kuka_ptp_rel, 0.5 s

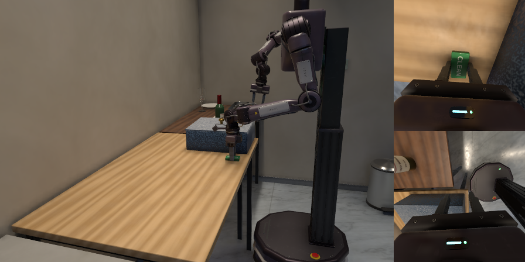R joints 86 67 -121 139 -63 -34 65, 280 -225 977, 14 0 -99, -99 0 -14, 45. L joints -17 6 2 97 -30 -78 -151, 344 229 797, 0 0 -100, 1 -100 0, 39. Torso joints 881. Base. Camera 58 1607 1333, 31 -91 -27, -95 -31 -4

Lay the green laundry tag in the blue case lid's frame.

L: PTP_REL {A1 -0.46, A2 -1.67, A3 1.81, A4 2.75, A5 -1.70, A6 -2.59, A7 -0.31}
L: GRIP(33.4)
